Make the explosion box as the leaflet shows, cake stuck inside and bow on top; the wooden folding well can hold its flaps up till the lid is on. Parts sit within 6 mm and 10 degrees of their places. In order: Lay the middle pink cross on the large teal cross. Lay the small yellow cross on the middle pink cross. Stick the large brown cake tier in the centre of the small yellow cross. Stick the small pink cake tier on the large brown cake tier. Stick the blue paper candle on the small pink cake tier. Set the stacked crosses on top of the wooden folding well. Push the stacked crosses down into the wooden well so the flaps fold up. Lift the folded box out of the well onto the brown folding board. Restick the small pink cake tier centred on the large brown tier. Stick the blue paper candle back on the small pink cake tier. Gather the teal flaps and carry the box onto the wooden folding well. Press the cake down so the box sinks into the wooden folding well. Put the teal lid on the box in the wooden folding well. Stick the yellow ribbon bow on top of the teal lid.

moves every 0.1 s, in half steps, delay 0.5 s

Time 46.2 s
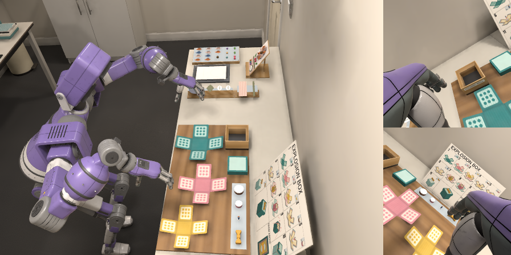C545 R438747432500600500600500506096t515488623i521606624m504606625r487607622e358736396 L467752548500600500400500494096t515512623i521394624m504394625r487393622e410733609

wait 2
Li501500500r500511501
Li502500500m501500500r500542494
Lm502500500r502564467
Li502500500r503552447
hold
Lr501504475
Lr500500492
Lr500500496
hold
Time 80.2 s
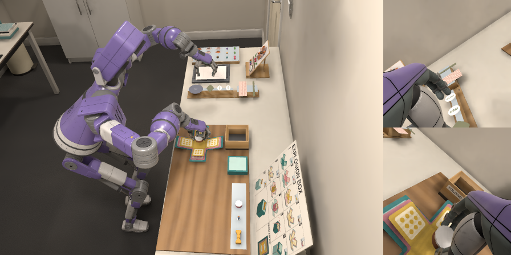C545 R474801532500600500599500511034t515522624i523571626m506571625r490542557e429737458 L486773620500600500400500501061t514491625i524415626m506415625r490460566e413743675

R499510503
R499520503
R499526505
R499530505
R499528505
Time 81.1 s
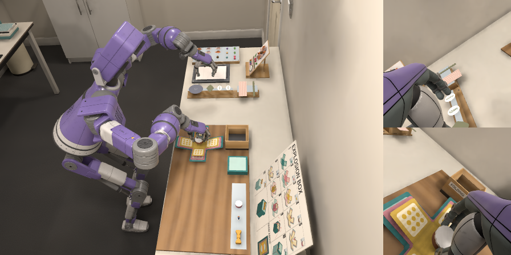C545 R474805533500600500599500511034t515522624i523571626m506571625r490542557e431740459 L486773620500600500400500501061t514491625i524415626m506415625r490460566e413743676

Re501500502
R499510498
hold
Rt500505499m501498499
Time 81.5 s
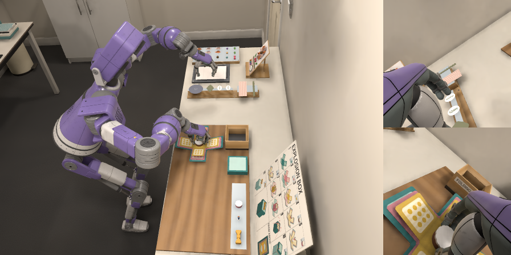C545 R474809534500600500599500511034t515522624i523571626m506571625r490542557e432740460 L486773620500600500400500501061t514491625i524415626m506415625r490460566e413743675

R499506498t500502500i500499500m500499500
R499502498t500499500i500501500m500501500
R499500498t500499500i500502500m499501500
Rt500498500i500502500m500502500
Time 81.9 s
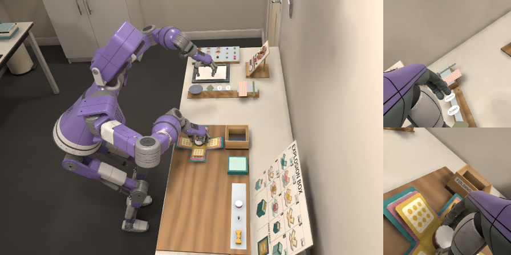C545 R474809534500600501599500511034t515521624i524571626m506571625r490542557e432739460 L486773620500600500400500501061t514491625i524415626m506415625r490460566e413743676

R500498500t500497500i500503500m500503500
Rt500494500i500506500m500506500r500499501
Rt500491500i500508500m500508500r500499505
R500496500t500494500
R500488500r500499506
R501480497r500499505
R506472487
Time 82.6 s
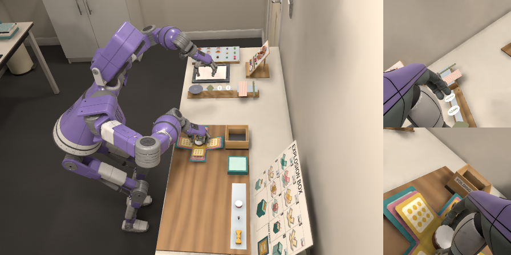C545 R474809534500600500599500511040t515519624i524574626m506574625r490542557e432739460 L486773620500600500400500501061t514491625i524415626m506415625r490460566e413743676

R511468472
R524476446
R533490424
R544496406
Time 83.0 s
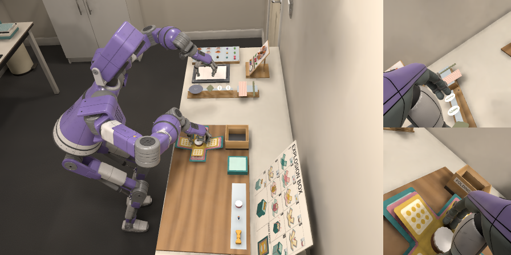C545 R474807534500600500599500511053t515512624i524581626m506581625r490541563e431737460 L486773620500600500400500501061t514491625i524415626m506415625r490460566e413743675

R544496403e448510457
R545496400
R543496401
R547494399
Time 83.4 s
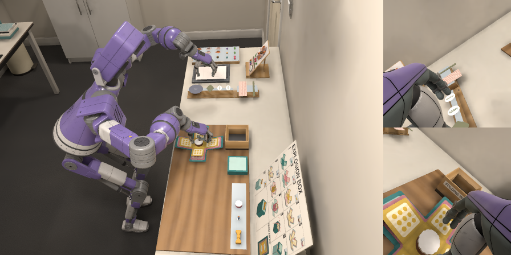C545 R478802525500600500599500511054t515512624i524581626m506581625r490540566e424735453 L486773620500600500400500501061t514491625i524415626m506415625r490460566e413743676

R545496400
R543496401
R545496400e489506493
R545494400e495510496
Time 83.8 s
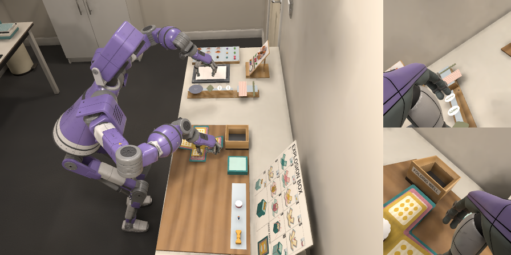C545 R487801505500600500599500511054t515512624i524581626m506581625r490540566e413736445 L486773620500600500400500501061t514491625i524415626m506415625r490460566e413743676

R545496400
R545496400
R544494406
R540496408
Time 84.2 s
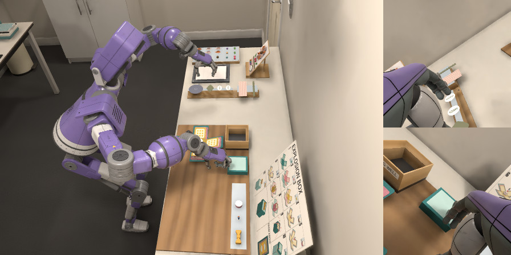C545 R497800483500600501599500511054t515512624i524581626m506581625r490540566e409736443 L486773620500600500400500501061t514491625i524415626m506415625r490460566e413743676

R537496415
R527498440
R518498464
R510498482
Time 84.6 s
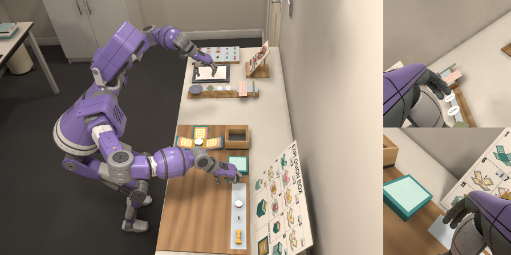C545 R506799462500600501599500511054t515512624i524581626m506581625r490540566e412737444 L486773620500600500400500501061t514491625i524415626m506415625r490460566e413743676

hold
hold
hold
R500512500t500505500i500495500m500495500
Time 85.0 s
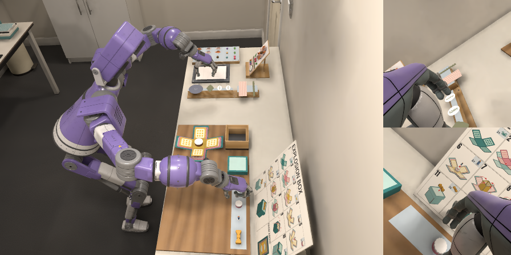C545 R513798446500600501599500511054t515512624i524581626m506581625r490540566e417739447 L486773620500600500400500501061t514491625i524415626m506415625r490460566e413743676

R501526502t501510499m500496499r500500499
R501540502t500502500i500498500m500498500r500500501
R501544502t500505500i500497500m500497500r500500501
R500542500t501515498i499491499m500491499r500500498
